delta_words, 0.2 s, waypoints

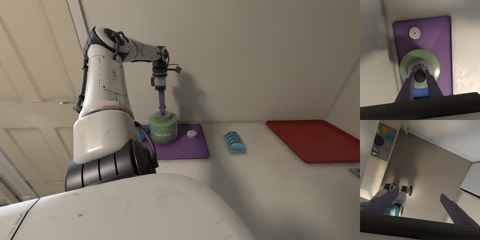R 385 113 -324, 0 100 0, 29 0 -96, 128. L -90 328 683, 0 100 0, 8 0 -100, 32. Base. Head 73 30. Camera 514, 0 50 86, 100 0 0

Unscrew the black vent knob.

R away 1 L left 1 down 3 ccw 27 close 10 B500500500
